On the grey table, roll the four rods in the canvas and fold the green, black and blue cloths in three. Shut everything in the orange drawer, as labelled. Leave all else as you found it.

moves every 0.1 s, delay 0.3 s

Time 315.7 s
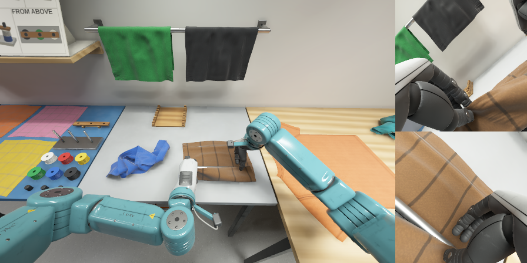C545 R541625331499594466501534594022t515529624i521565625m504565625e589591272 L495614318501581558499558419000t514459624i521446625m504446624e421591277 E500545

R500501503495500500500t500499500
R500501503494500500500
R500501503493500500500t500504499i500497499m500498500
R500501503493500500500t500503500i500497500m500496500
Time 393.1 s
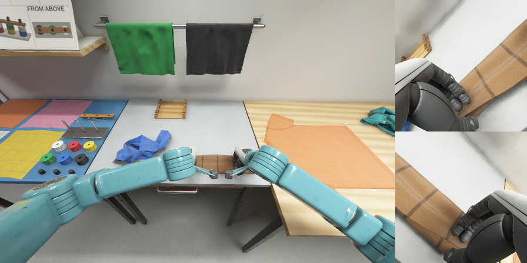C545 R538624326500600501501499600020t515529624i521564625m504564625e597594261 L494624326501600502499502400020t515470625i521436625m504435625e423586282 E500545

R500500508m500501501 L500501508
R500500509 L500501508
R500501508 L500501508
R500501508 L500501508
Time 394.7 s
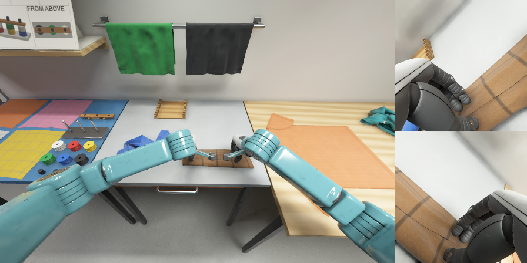C545 R538623339500600501501499600020t515529624i521564625m504564626e593592268 L494623340501600502499502400020t515471625i521436626m504436625e426582286 E500545

R500500508 L500502509i500501500
R500501508 L500502508
R500501508 L500501508t500501499
R500500508 L500501508
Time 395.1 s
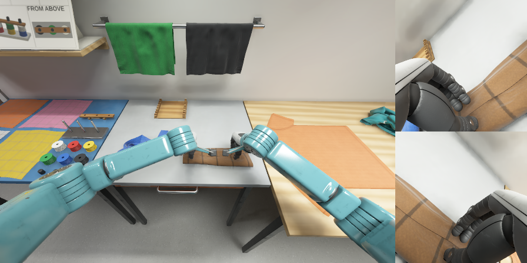C545 R538623343500600501501499600020t515529624i521564625m504565625e592591270 L494623343501600502499502400020t515470625i521436625m504435626e427582287 E500545

R500500508 L500501508i500499500e502495504
R500500508 L500500508
R500500508m500499500 L500501508t500500501
R500500508 L500500508
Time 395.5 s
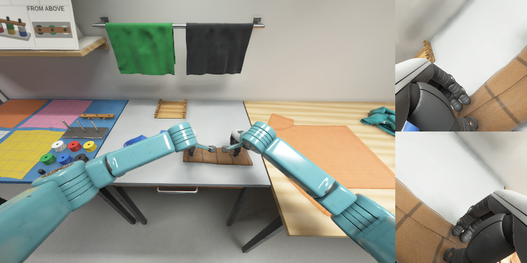C545 R538623346500600501501499600020t515529624i521564625m504565625e590591271 L494623347500600502499502400020t515471624i521436626m504436625e428581288 E500545

R500500508 L500500508t500499501
R501500508 L500500508
R501500508 L500500508
R500500508 L500500508t501499500
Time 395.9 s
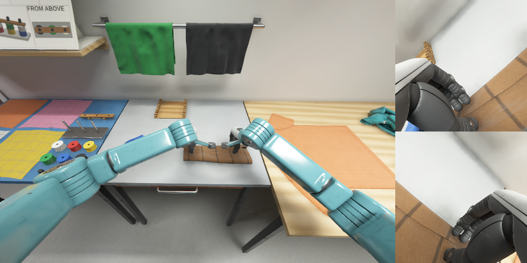C545 R538623350500600501501499600020t515529624i521564625m504564625e589590273 L494623350501600502499502400021t515471624i521436625m504435625e429579289 E500545

R500500508 L500501508
R500500508 L500501508
R500501508 L500501508
R500501508e499495505 L500501508
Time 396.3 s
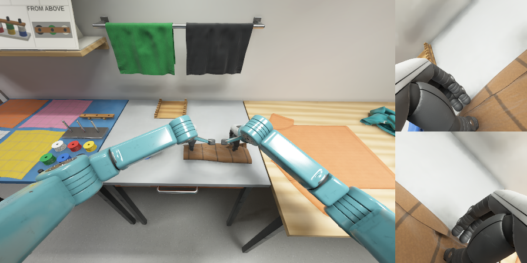C545 R538623353500600501501499600020t515529624i521564625m504564625e587589275 L494623354501600502499502400020t515471625i521435625m504435625e431578290 E500545

R500500508 L500501508t500501500
R500500508 L500501508
R500500508 L500500508
R500500507 L499500507
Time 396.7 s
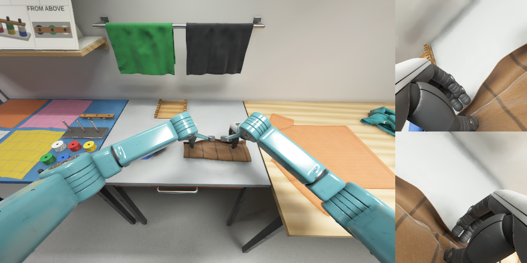C545 R538623357500600501501499600020t515529624i521564625m504564625e586588277 L495623357500600501499501400020t516470625i521435625m504435625e432577291 E500545

Lt499500499
hold
hold
hold
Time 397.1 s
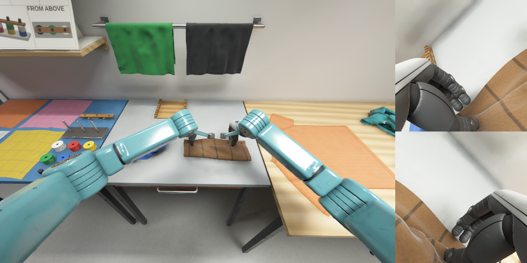C545 R538623360500600501501499600020t515529624i521564625m504564625e585586279 L494623360500600502499502400021t516471625i521435625m504435625e434576291 E500545

hold
R500496499 L500496499
R500491498 L500491499500500501500
R501489496501500500500 L500489497
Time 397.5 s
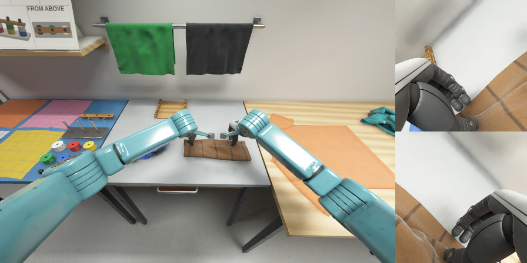C545 R538623360500600501501499600020t515529624i521564625m504564625e585586279 L494623360501600502499502400021t515471624i521435625m504435625e434576291 E500545

R501491493 L501491493t500500501
R500494489 L500493489
R500495486 L500495486
R500497483 L500497483
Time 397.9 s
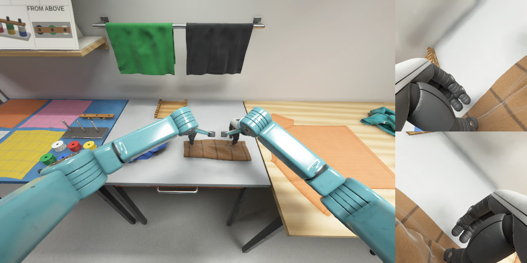C545 R539620358500600502501498600020t515529624i521564625m504564625e586586279 L495620359500600502499502400021t515471624i521435625m504435625e434575292 E500545

R500499481 L500499480e491503497
R500500480 L499500480e491503497
R500501480 L500500480e492504496
R499501480 L500501480
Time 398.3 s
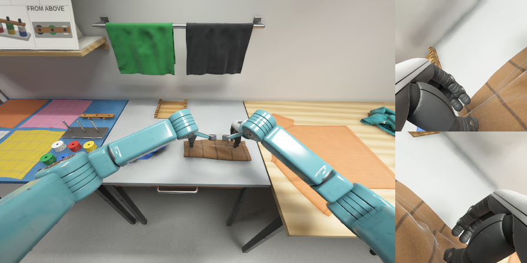C545 R538618352500600503501497600020t515529624i521564625m504564625e588587276 L494618352500600502499502400021t515471625i521435625m504435625e431577291 E500545

R500502481 L500502481
R500501489 L500502488
hold
R500500500
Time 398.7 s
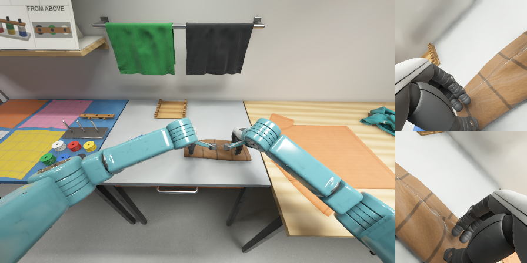C545 R538618343500600503501497600020t515529624i521564625m504564625e592589272 L494618344500600502499502400021t515471625i521435625m504435625e427578289 E500545

hold
hold
hold
hold
hold
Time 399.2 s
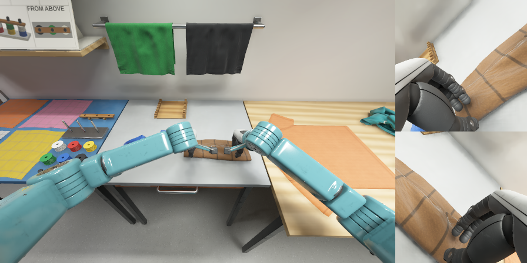C545 R538618341500600502501498600020t515529624i521564625m504564625e593590270 L494619342500600502499502400021t515471625i521435625m504435625e426580288 E500545

hold
R499504498 L499504498
R499508497499500499500 L499508497
R500509497 L499508497
R500507499 L500507499
R500506500 L501506500
R500506500 L501505501
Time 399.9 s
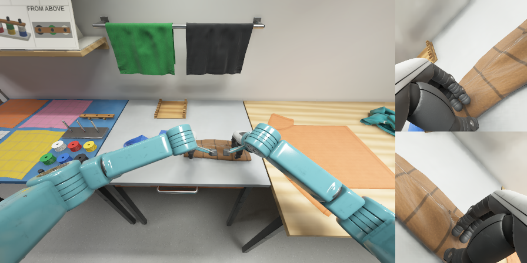C545 R538620340501600501501499600020t515529624i521564625m504564625e593591270 L494621341500600502499502400021t515471625i521435625m504435625e426580287 E500545

R500504502 L500504503
R500502505 L500502505
R500500508 L500501506
R500500508 L500501508
